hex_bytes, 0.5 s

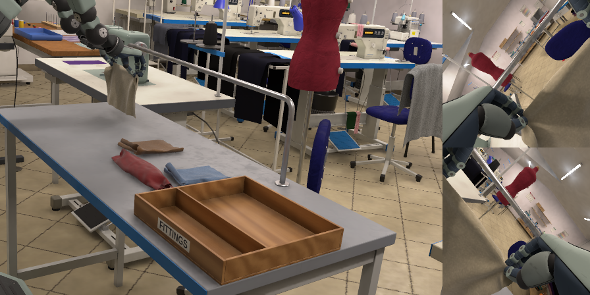R -249 357 1878, 28 94 21, 74 -35 57, 0, tips 13 32 103, 18 43 105, 4 44 104, -11 43 102. L -357 355 2034, 28 94 20, -78 34 -53, 0, tips 14 -36 103, 17 -46 105, 3 -45 104, -10 -43 101. Base. Camera 1354, 3 30 95, 100 -9 0

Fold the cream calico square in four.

8027EA83E800800800FFF8008008008008008008008008008008008007FE81A8477F08197F6FFF7FD7F48018008008007FF80F802800800800800800800
